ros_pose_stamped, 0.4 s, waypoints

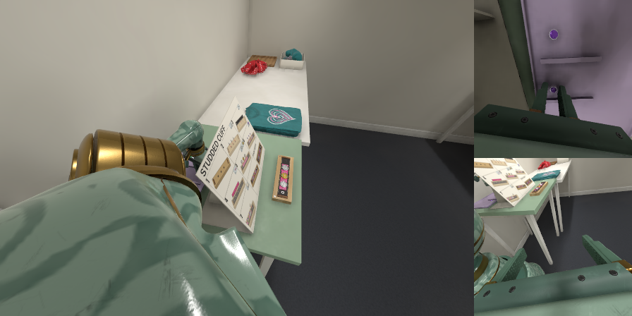R 276 -215 70, 42 81 -42, 89 -45 3, 110. L 213 558 19, 0 0 -100, -49 87 0, 21. Base. Head 60 45. Camera 109 71 570, 35 62 -70, 87 -50 0
right_pose: {position: {x: 0.2762, y: -0.2151, z: 0.0705}, orientation: {x: -0.712, y: -0.450, z: -0.465, w: 0.272}}
right_gripper: {position: 0.1100}
left_pose: {position: {x: 0.2133, y: 0.5580, z: 0.0195}, orientation: {x: -0.252, y: 0.968, z: 0.001, w: 0.002}}
left_gripper: {position: 0.0205}
base: {forward: 0.0000, left: 0.0000, turn_left: 0.000}
head: {pan: 1.048, tilt: 0.779}

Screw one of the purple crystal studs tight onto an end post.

left_pose: {position: {x: 0.2136, y: 0.5581, z: 0.0141}, orientation: {x: -0.252, y: 0.968, z: 0.002, w: 0.002}}
